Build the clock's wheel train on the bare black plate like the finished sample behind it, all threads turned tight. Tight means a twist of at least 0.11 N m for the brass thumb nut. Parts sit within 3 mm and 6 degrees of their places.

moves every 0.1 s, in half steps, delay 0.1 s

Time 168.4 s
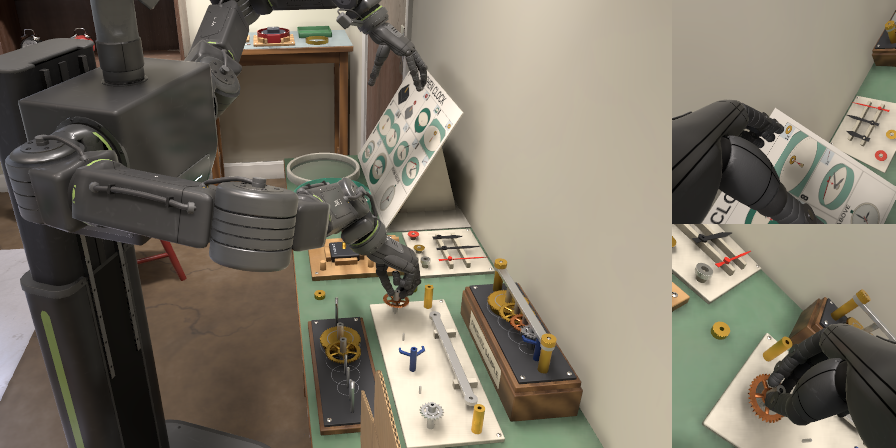C529 R524656479500600500599500511004t514532604i520548604m505549605r492534552l482534546e474586410 L528593568500600500405500532081t513510603i518411604m503410605r489410602l476412586e443561615

R486436476
R471440449
R456454421
R445472400e439474413
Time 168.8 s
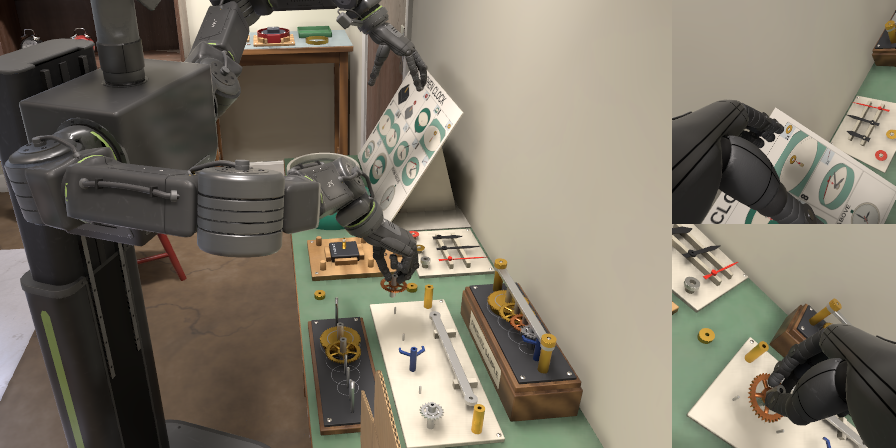C529 R521646475500600500599500511004t514532604i520548604m505549606r492534552l482534546e472579406 L528593569500600500405500532081t513510603i518411604m503410605r489410602l476412586e443561614

R441488393e427484405
R439496389e419488408
R438500391e410496411
R438500388e401498416
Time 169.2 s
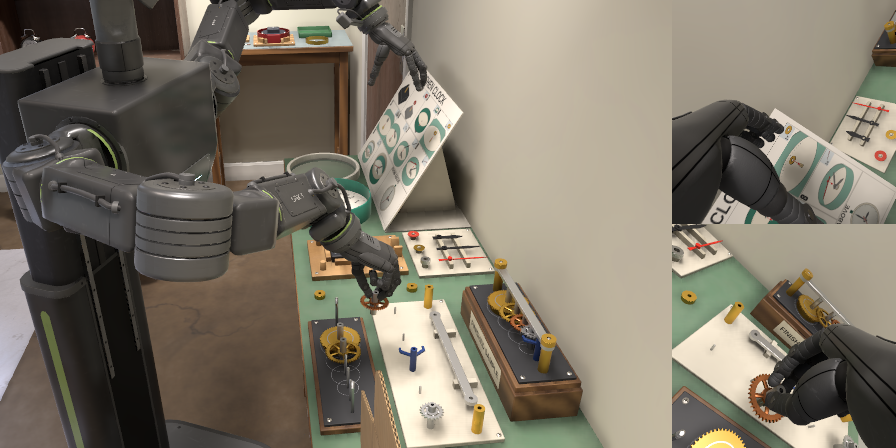C529 R512643457500600500599500511004t514532604i520548604m505549606r492534552l482534546e460576390 L528593568500600500405500532081t513510603i518411604m503410605r489410602l476412586e443560615

R442502397e401502424
R451506414e414506442
R467510442
R480514468
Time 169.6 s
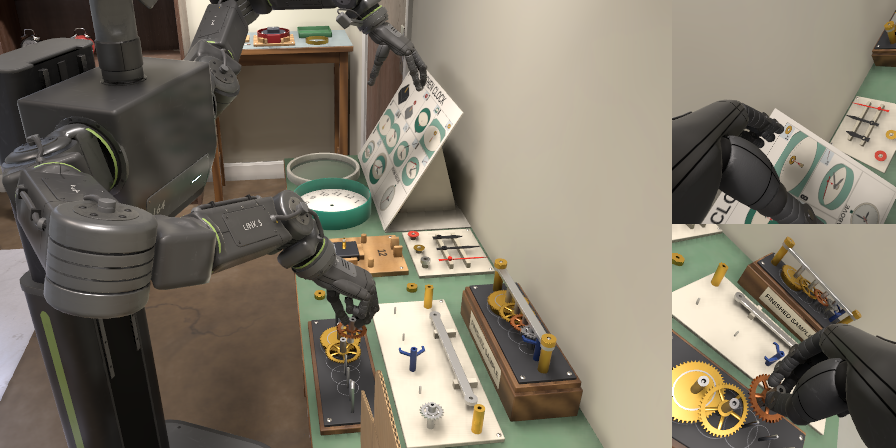C529 R503644441500600500599500511004t514532604i520548604m505549606r492534552l482534546e443576377 L528592568500600500405500532081t513510603i518411604m503410605r489410602l476412586e443560615

R492512488
hold
hold
Rt499502499m500497498r499500499
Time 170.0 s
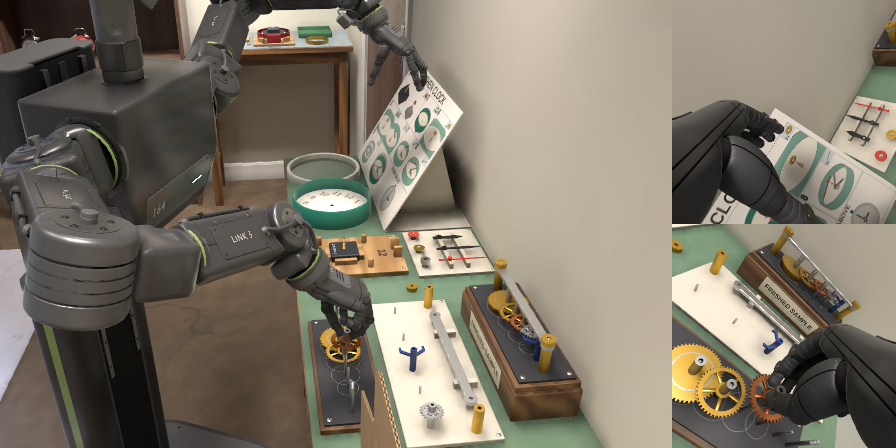C529 R501646438500600500599500511004t514532604i520548604m505549606r492534552l482534546e439578375 L528593568500600500405500532081t513510603i518411604m503410605r489410602l476412586e443561615

hold
hold
hold
R499500499
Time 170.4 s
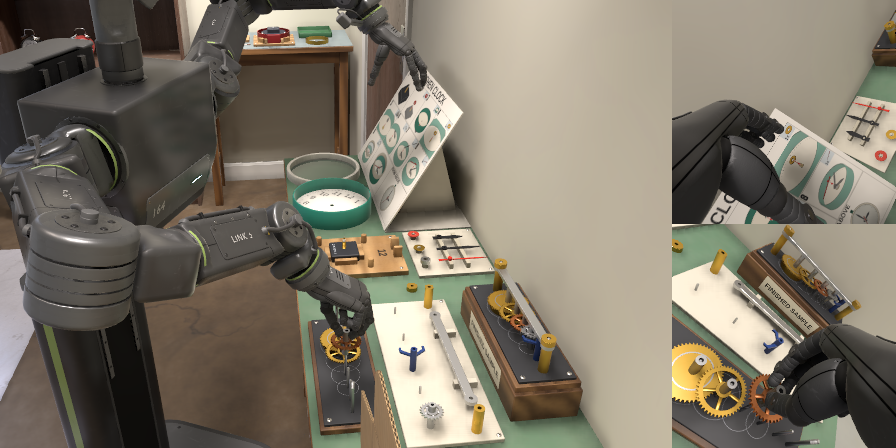C529 R501646438500600500599500511004t514532604i520548604m505549605r491534551l482534546e440578375 L528593568500600500405500532081t513510603i518411604m503410605r489410602l476412586e443561615

R500502500
R499506499
R499510499
R499512499
R497512500
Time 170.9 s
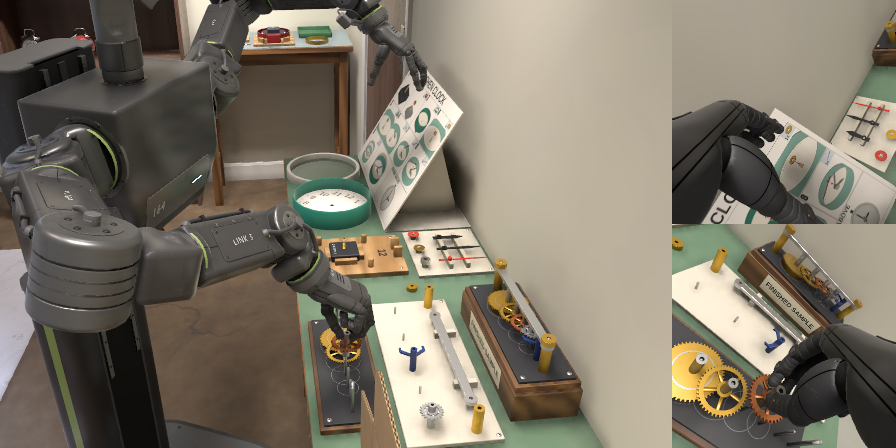C529 R502647438500600500599500511004t513532604i520548604m505549605r491534551l482534546e440578375 L528593568500600500405500532081t513510603i518411604m503410605r489410602l476412586e443561615

R496512499
R496512499
R494514497
R496514499
